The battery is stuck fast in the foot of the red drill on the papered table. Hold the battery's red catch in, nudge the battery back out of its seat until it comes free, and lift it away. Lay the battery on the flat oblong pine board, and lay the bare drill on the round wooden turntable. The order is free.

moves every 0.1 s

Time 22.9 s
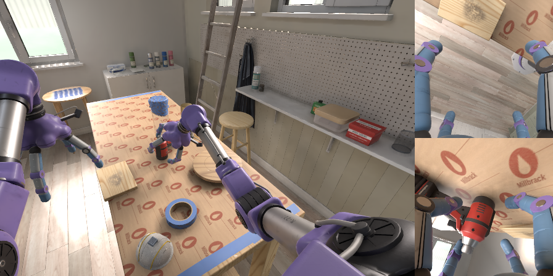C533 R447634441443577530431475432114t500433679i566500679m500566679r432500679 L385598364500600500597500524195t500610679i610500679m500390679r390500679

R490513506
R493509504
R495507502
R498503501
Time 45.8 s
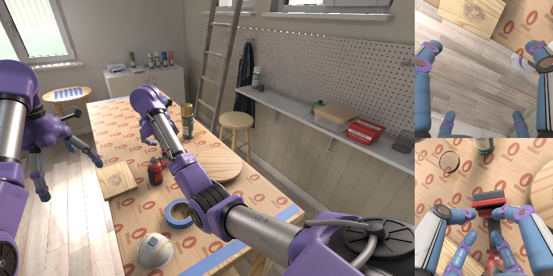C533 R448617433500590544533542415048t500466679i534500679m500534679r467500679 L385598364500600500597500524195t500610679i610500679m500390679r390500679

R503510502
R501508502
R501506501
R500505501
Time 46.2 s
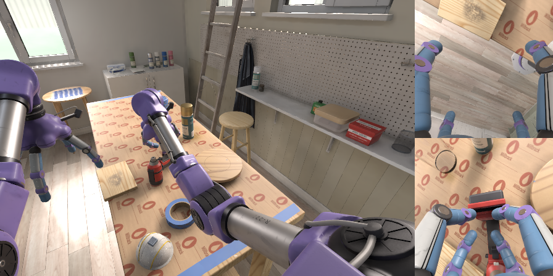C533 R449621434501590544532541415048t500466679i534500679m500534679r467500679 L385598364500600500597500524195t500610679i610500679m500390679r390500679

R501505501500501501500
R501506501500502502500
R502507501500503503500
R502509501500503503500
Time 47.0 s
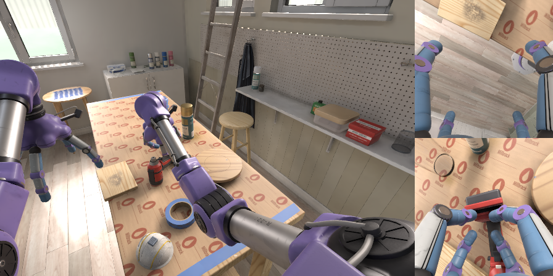C533 R450623434499589545524544414046t500468678i528498676m500534679r467500679 L385598364500600500597500524195t500610679i610500679m500390679r390500679

Ri508504505
Rt500497502i510504506
Ri511504506
R500506501498498499500t500496501i512504506
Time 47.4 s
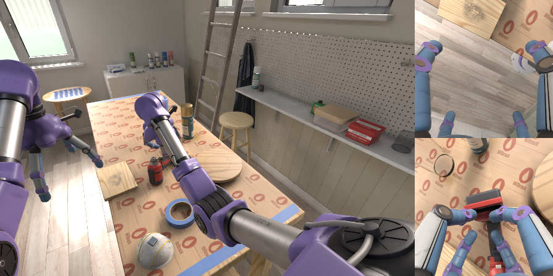C533 R450623434499589546524545414046t500468679i528499676m500534679r467500679 L385598364500600500597500524195t500610679i610500679m500390679r390500679

R498503500498497498500t500496501i513504506
R498500501499496498500i514505506
R499498502499496498500i513504505
R500497502499497497500t500501500i512503505
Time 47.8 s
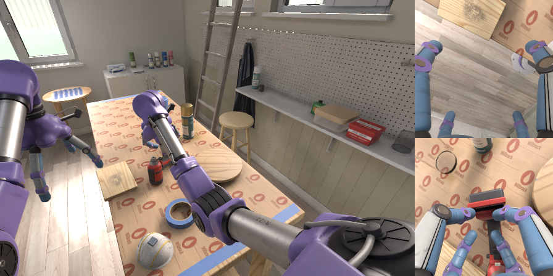C533 R449622434500589545530543415050t500464680i535504680m500534679r467500679 L385598364500600500597500524195t500610679i610500679m500390679r390500679

R500497502499497497500t500502499i511501503
Ri509498502
R502502502500499499500i507498502
R502506502500500501500i504497501
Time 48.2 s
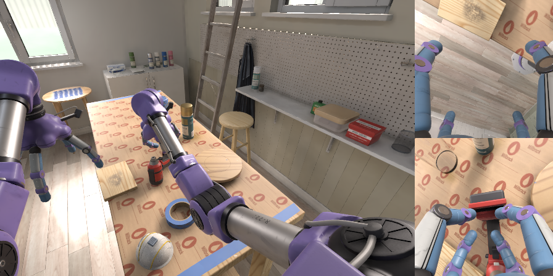C533 R449621434501589545533542415048t500466679i539504681m500534679r467500679 L385598364500600500597500524195t500610679i610500679m500390679r390500679

R503509501500500504500i503496501
R504512502500501505500i502495500
R504515503499502506500i501496501
hold
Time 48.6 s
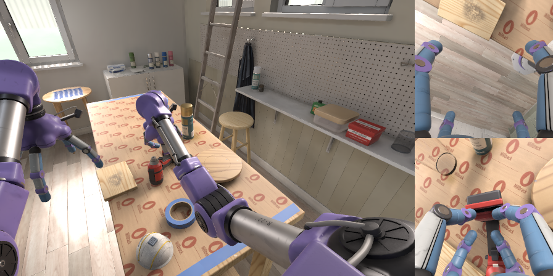C533 R450622435497589546528544415048t500466679i534499677m500534679r467500679 L385598364500600500597500524195t500610679i610500679m500390679r390500679

Ri503499503
Ri505500504
hold
Ri507501505
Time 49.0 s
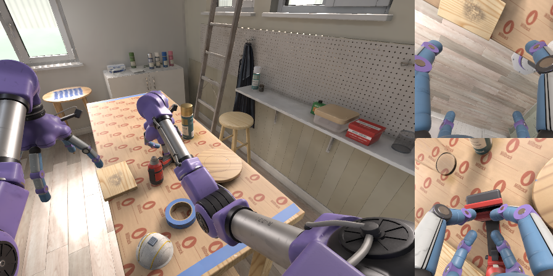C533 R450622435497589546528545415048t500466679i531498677m500534679r467500679 L385598364500600500597500524195t500610679i610500679m500390679r390500679

R500513503498501502500i508502505
R500514504498503503500i510502506
R500516504498505503500i511503506
R501517505498506502500i513504507
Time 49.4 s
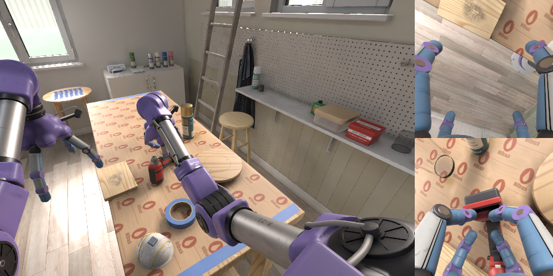C533 R450623435498589546522545414047t500467678i528497676m500534679r467500679 L385598364500600500597500524195t500610679i610500679m500390679r390500679

R501517506498506502500t500499501i515504507
R501518506498505502500i517506508
Rt500498501i518506508
Rt500497501i520507509
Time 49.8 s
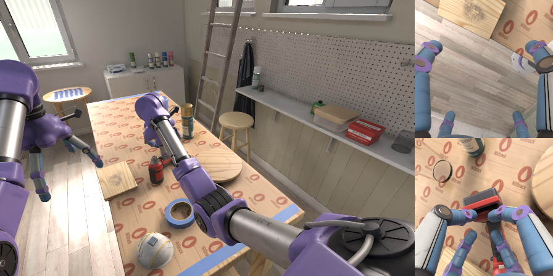C533 R450623436500588547516546413046t500468678i527497676m500534679r467500679 L385598364500600500597500524195t500610679i610500679m500390679r390500679

R502517504497500501500t500496501i522508509
Rt500496502i523508510
Rt500495502i524509510
R501516504i526510510
R499511502497499500500t500495502i527511510
R497505499497499499500i529511510
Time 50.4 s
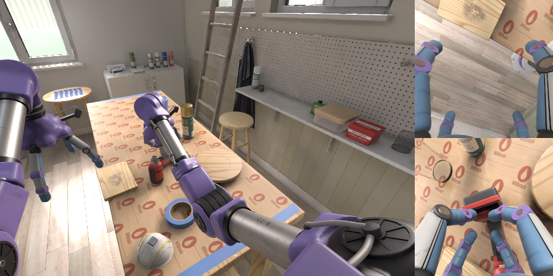C533 R450623436500589546516546413047t500467679i529497677m500534679r467500679 L385598364500600500597500524195t500610679i610500679m500390679r390500679

R496500497497500498500t500495502i528512509
R496495497498500497500t500498500i526510507
R497491499498501495500t500502499i519505504
R498488500498501493500t500503499i503499500
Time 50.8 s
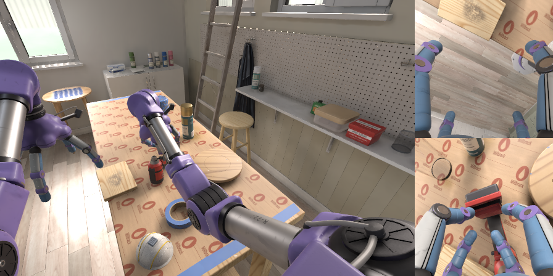C533 R448621434506589544518543411050t500463680i555509686m500534679r467500679 L385598364500600500597500524195t500610679i610500679m500390679r390500679

R500488500497502492500t500503499i483493495
R503492500497503491500i479492494
R502496501497503492500i484494495
R500499501497503493500
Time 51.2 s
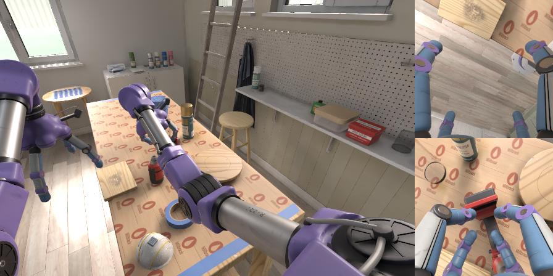C533 R449617434517590541520537409048t500466679i539502681m500534679r467500679 L385598364500600500597500524195t500610679i610500679m500390679r390500679

hold
hold
hold
hold
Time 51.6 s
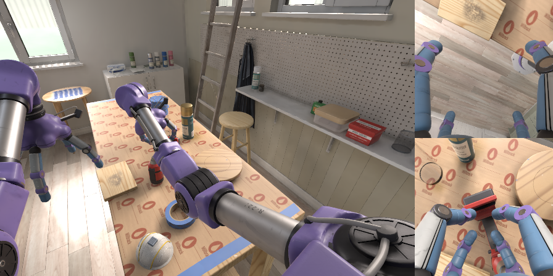C533 R449617434522590538519535408048t500466679i534500679m500534679r467500679 L385598364500600500597500524195t500610679i610500679m500390679r390500679

R499505501
R498510501
R499510502500501500500
R500507503
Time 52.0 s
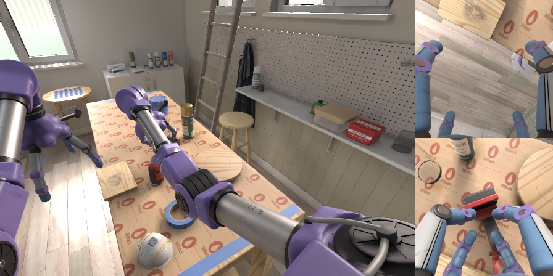C533 R449620434522590538519534408048t500466679i534500679m500534679r467500679 L385598364500600500597500524195t500610679i610500679m500390679r390500679

R501505505
R502505505
R502504505
R502505505
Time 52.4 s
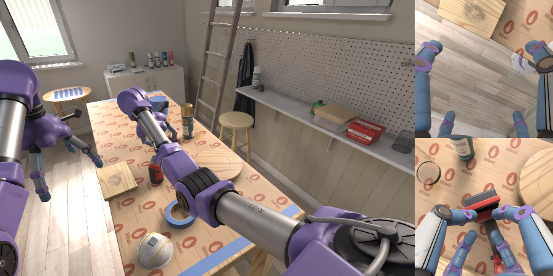C533 R449622436522590538519535408045t500469677i534500679m500534679r467500679 L385598364500600500597500524195t500610679i610500679m500390679r390500679

R502507504t500496502
R502508503t500494502
R501509502t500493503
R501510502t500492503
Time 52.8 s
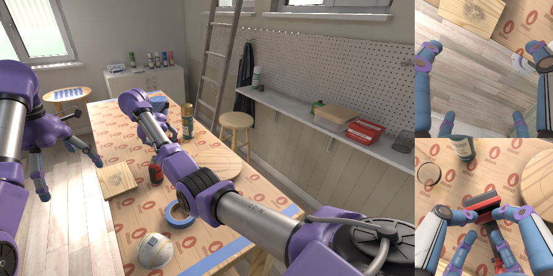C533 R449623437522589539519536409043t500471676i534500679m500534679r467500679 L385598364500600500597500524195t500610679i610500679m500390679r390500679

R502510502t500491504i499500499
R502510502t500490505
Rt500489505
Rt500488505
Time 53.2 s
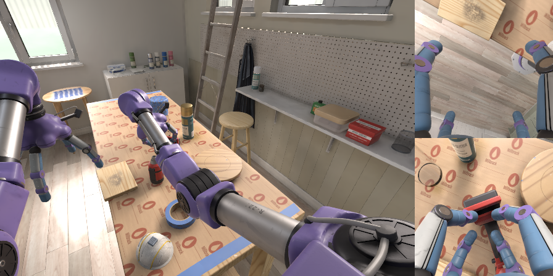C533 R449623437522589540519537409043t500471677i533500679m500534679r467500679 L385598364500600500597500524195t500610679i610500679m500390679r390500679

R502509502t500487506
R501505501t500486506
R500500499498501499500t500486506
R500495498498502499500t500487505
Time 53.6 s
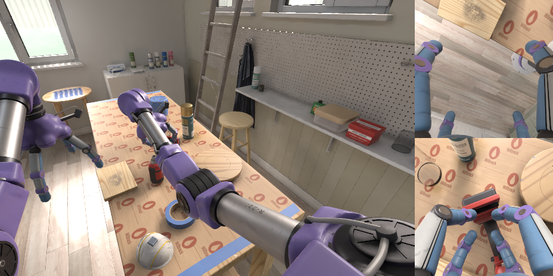C533 R449622437522589540518536409048t500466680i533500678m500534679r467500679 L385598364500600500597500524195t500610679i610500679m500390679r390500679

R499491498498503499500
R499494499499503500500
R499501500499503500500t500497500
R500505502t500503498
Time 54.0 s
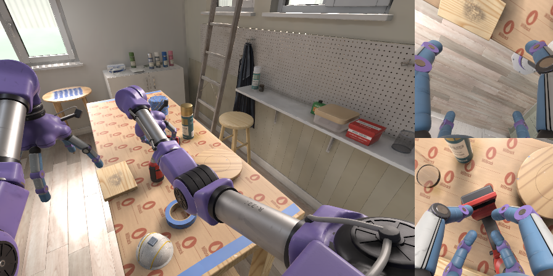C533 R448620436524589538515535407056t500457682i533500678m500534679r467500679 L385598364500600500597500524195t500610679i610500679m500390679r390500679

R501506505t500505498
R502505507t500505498
R503503507t500503499
R502502505t500501500
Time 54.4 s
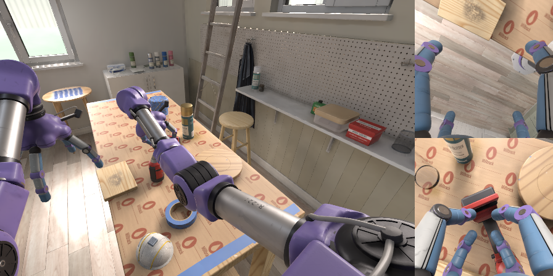C533 R449622438524590537514534407048t500466679i533500678m500534679r467500679 L385598364500600500597500524195t500610679i610500679m500390679r390500679

R502503503
R502505502
R501507501t500496502
R501509500t500495502
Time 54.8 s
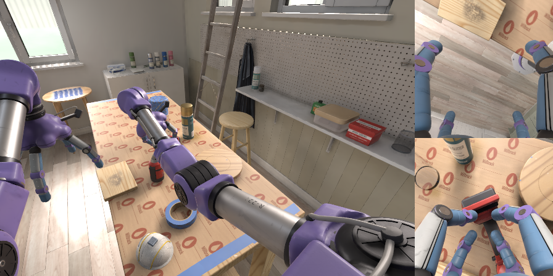C533 R449622439524589537514535407044t500470677i533500678m500534679r467500679 L385598364500600500597500524195t500610679i610500679m500390679r390500679

R501511499t500494503
R501511499t500494503
Rt500494503
Rt500494503
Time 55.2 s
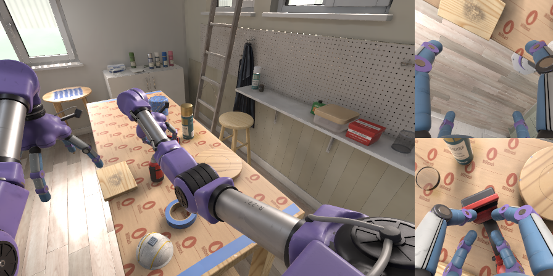C533 R449623438524589539514536408046t500468678i533500678m500534679r467500679 L385598364500600500597500524195t500610679i610500679m500390679r390500679

hold
Rt500494503
R501505501t500493503
R501500501t500487503i506500500m500506500r494500500
R501494501t500475502i516500500m500516500r484500500
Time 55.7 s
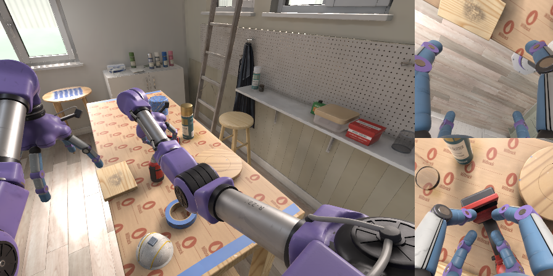C533 R449623438524589538514536408049t500466679i534500678m500535679r466500679 L385598364500600500597500524195t500610679i610500679m500390679r390500679

R501488502t500473501
R503489505497495500500t500477500
R506496508495489501500t500494500
R507499509495485501500t500508499
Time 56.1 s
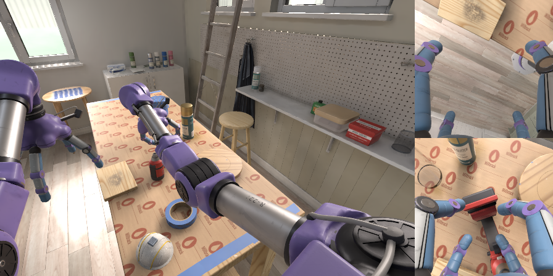C533 R450619440521591536521532408090t500439679i549500679m500549679r451500679 L385598364500600500597500524195t500610679i610500679m500390679r390500679

R507499508495485501500t500511499
R507499508495486501500t500508499
R507499509495486501500
R507499509495485501500
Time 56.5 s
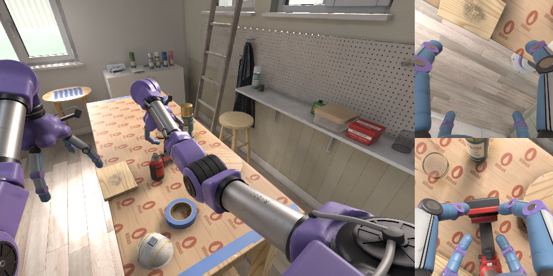C533 R453619443513594533541525412080t500450679i549500679m500549679r451500679 L385598364500600500597500524195t500610679i610500679m500390679r390500679

R506500508495486501500
R504504505497492501500
R501508501
R499509499
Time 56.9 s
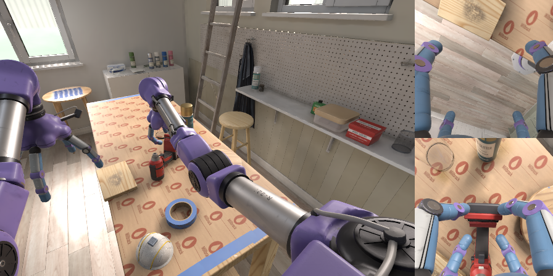C533 R454621445508595530552522417079t500450679i549500679m500549679r451500679 L385598364500600500597500524195t500610679i610500679m500390679r390500679

R499507498
R499505496t500501500
R499504494t500501500m500498500r502500500
R498503493t500505499i494501499m500493498r506500498
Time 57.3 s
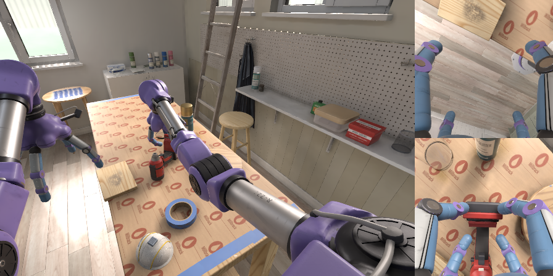C533 R454622444508595531551523417082t500448679i550499679m500549679r451500679 L385598364500600500597500524195t500610679i610500679m500390679r390500679

R496503490499499500500t500510497i489501497m500488496r512500496
R495503487t500513497i485501496m500486496r514500496
R495503484t500510498i487501497m500492498r508500498
R494503481t500503500i494501499m500501501r499500501
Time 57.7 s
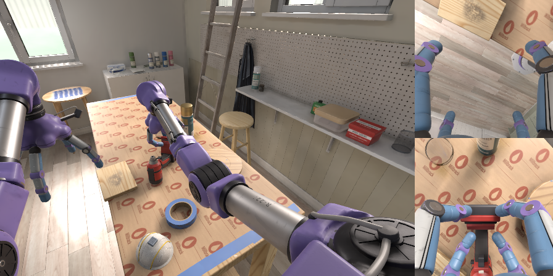C533 R453622440508595531552523417060t500456677i543498677m500536675r464500675 L385598364500600500597500524195t500610679i610500679m500390679r390500679

R494503477i498502500
R493503475t500499500i500502500m500506502r494500502
R492503473t500499500i502502501m500505502r495500502
R492503473t500499500i502503501m500505501r495500501
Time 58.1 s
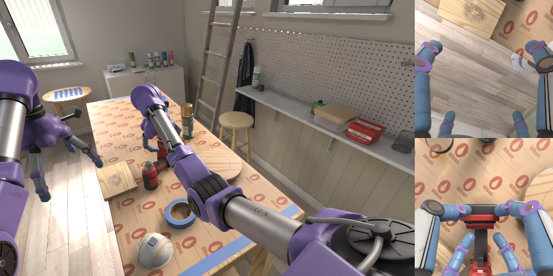C533 R450622430507595531552523418068t500454678i544498678m500541677r459500677 L385598364500600500597500524195t500610679i610500679m500390679r390500679

R492503473t500499500i502503501m500504501r496500501
R493503475i501502500
R494502478m500502501r498500501
R495502482t500501500
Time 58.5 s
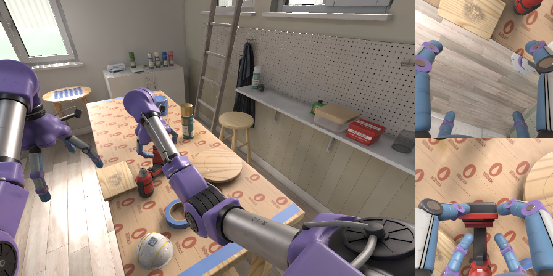C533 R448622420507595531552523418075t500450679i548499679m500545678r455500678 L385598364500600500597500524195t500610679i610500679m500390679r390500679

R496502485i500500499m500502500
R496502488r499500500
R496502491
R498498495
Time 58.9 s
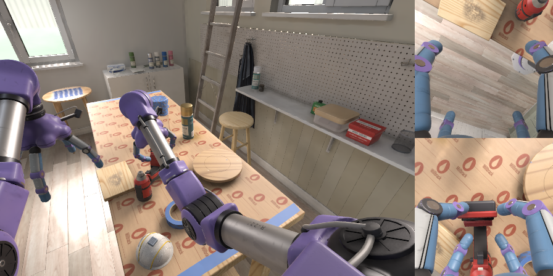C533 R447622416507595531551523417079t500448679i548500678m500546678r454500679 L385598364500600500597500524195t500610679i610500679m500390679r390500679

R500493499t500505499i498500500m500498500r501500499
R501487504t500506499i496500500m500496499r503500499
R501484506499501500500t500502499i502500501m500503500r497500500
R502487506498506505500t500499500
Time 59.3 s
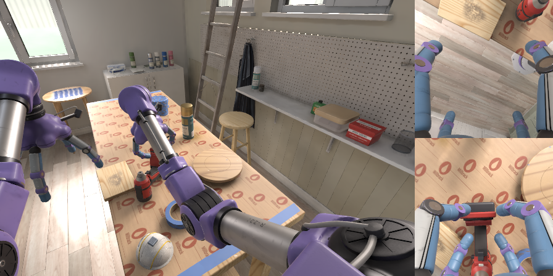C533 R447618417508595530551522417073t500452678i546500678m500545678r455500678 L385598364500600500597500524195t500610679i610500679m500390679r390500679

R502492504497511509500
R502495503496513511500
R501496503495514512500
R501496503495515512500
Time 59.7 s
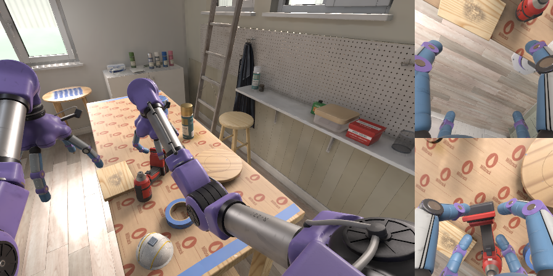C533 R447615418498597524532523408078t500451679i549500679m500549678r451500678 L385598364500600500597500524195t500610679i610500679m500390679r390500679

R501496504494515511500
R501496503493515510500
R501497503493515510500
R502498503492515509500
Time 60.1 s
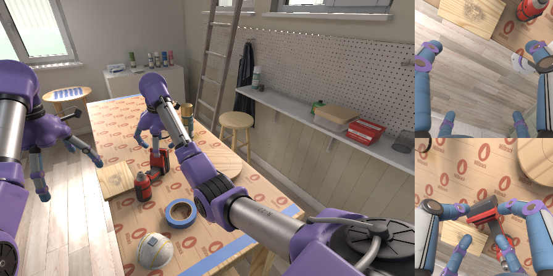C533 R447613419488598517507518402078t500451679i549500679m500549678r451500678 L385598364500600500597500524195t500610679i610500679m500390679r390500679

R501498503492515509500
R501497504491516508500
R501497503491516507500
R501498503491516506500
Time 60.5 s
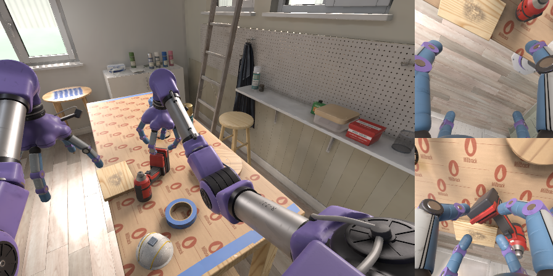C533 R447612420479598508482504402078t500451679i549500679m500549678r451500678 L385598364500600500597500524195t500610679i610500679m500390679r390500679

R501499503490515505500
R500499503489515504500
R500499503489516504500
R500500503489516503500
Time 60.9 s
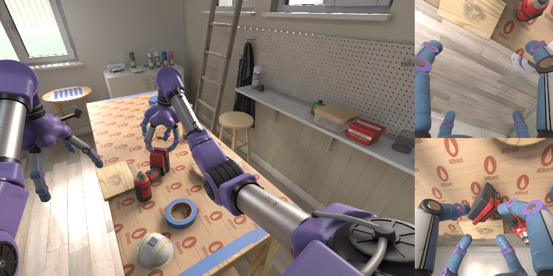C533 R447612421474597498460488409078t500451679i549500679m500549678r451500678 L385598364500600500597500524195t500610679i610500679m500390679r390500679

R501500503489516502500
R500501503489515500500
R500500503489515500500
R500500503489515499500
